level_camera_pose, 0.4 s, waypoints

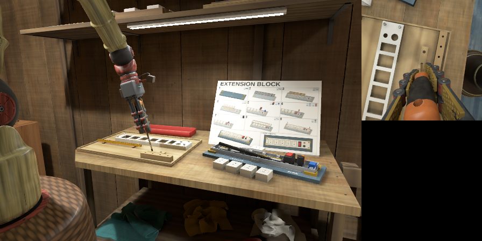R -138 217 894, 26 96 -5, -20 0 -98, 26. Base. Camera 1130, 0 21 98, 100 2 0
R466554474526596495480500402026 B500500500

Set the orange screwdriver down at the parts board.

R465556474531595494480500402000
